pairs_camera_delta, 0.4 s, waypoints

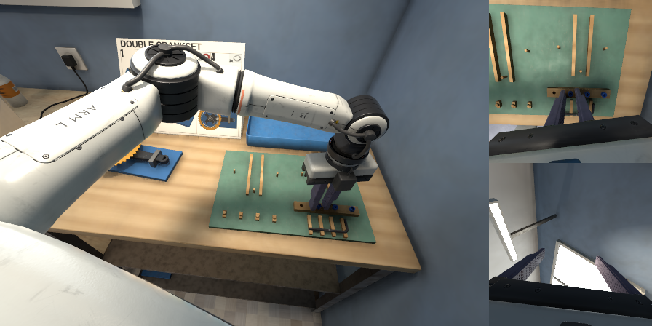R 134 -505 -251, -41 -85 33, 15 30 94, 128. L 189 103 530, 0 67 75, 100 -6 5, 23. Base. Head 22 48. Camera 1359, 0 -67 -74

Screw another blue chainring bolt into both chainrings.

R: position x=+0 y=+0 z=+0 | L: position x=+0 y=+0 z=+0 rotation rx=-0.2 ry=+0.1 rz=-0.1 grip=-20 | base forward=+0 left=+0 turn_left=+0.0
